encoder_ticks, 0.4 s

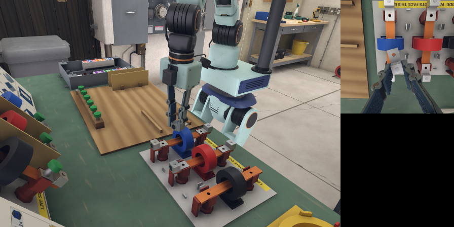R joints -25 32 8 97 -5 52 22, 466 264 144, -1 -1 -100, -23 97 0, 24. Torso joints 412. Base. Camera 816 727 491, -50 -72 -48, -83 55 5
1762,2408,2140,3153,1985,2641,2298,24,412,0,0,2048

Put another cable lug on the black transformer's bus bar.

1651,2555,2117,2865,1992,2777,2468,0,412,0,0,2048
